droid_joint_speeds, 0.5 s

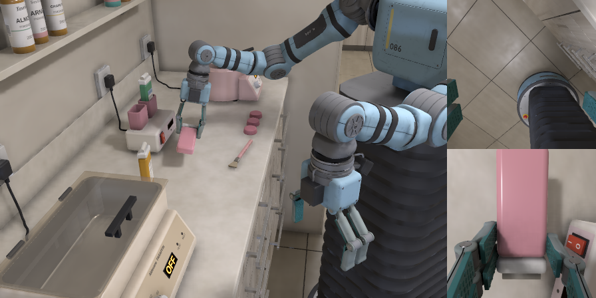R joints 29 40 80 38 -96 -63, 457 -445 84, 25 0 -97, 81 -55 21, 50. L joints 67 0 45 0 -113 0, 552 212 176, 0 0 -100, 0 -100 0, 120. Torso joints 421. Camera 985 604 681, -46 -74 -50, -84 54 -3

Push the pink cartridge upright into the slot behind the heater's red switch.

[-0.06, -0.01, 0.37, -0.36, 0.01, -0.36, 0.67, 0.00, 0.00, 0.00, 0.00, 0.00, 0.00, 0.00, 0.000]
